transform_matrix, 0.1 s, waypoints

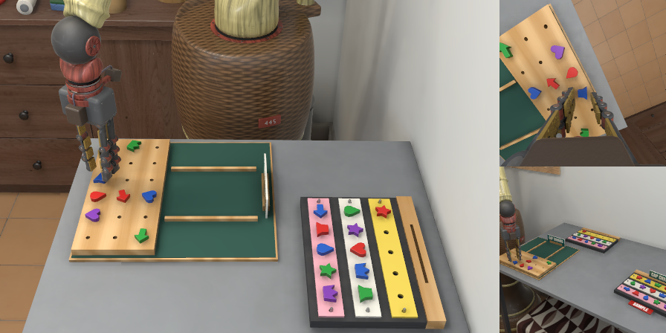R 376 -442 64, 0 0 -100, -71 -70 0, 34. Base. Camera 1393 -511 871, -72 28 -64, 35 94 1
matrix: 0.703 -0.711 -0.004 0.376 -0.711 -0.703 0.003 -0.442 -0.005 0.000 -1.000 0.064; gripper: 0.034
base: 0.000 0.000 0.000

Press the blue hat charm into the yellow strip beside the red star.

matrix: 0.703 -0.711 -0.001 0.377 -0.711 -0.703 0.007 -0.442 -0.005 -0.004 -1.000 0.046
